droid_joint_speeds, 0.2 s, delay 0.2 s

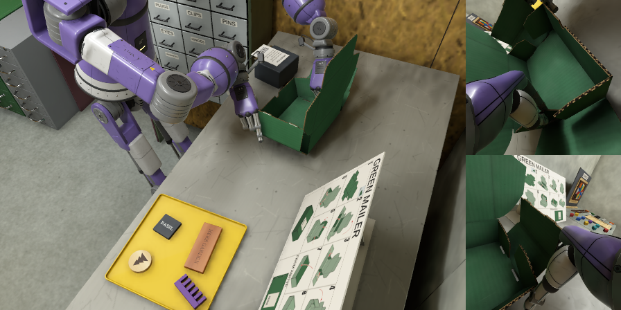R joints 85 8 -105 101 33 -115 155, 438 -5 84, 32 0 -95, 54 -82 18, 72, tips 15 -13 123, 15 105 124, 7 44 75, -10 40 66. L joints 87 50 -98 73 117 -37 -85, 552 236 44, 32 10 -94, -13 99 6, 0, tips 8 -35 124, 18 -47 123, 7 -45 63, -10 -43 56. Torso joints 506. Base. Camera 799 -704 914, -35 53 -77, 87 50 -5

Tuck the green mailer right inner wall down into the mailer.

[0.01, 0.14, -0.05, 0.21, -0.01, -0.03, 0.09, 0.27, 0.000, 0.000, 0.000, 0.000, 0.000, 0.000, 0.000, 0.000, 0.000, 0.000, 0.000, 0.000, 0.02, 0.01, -0.02, 0.04, -0.03, 0.02, 0.04, 1.00, 0.000, 0.000, 0.000, 0.000, 0.000, 0.000, 0.000, 0.000, 0.000, 0.000, 0.000, 0.000, 0.000, 0.000, 0.001, 0.00]
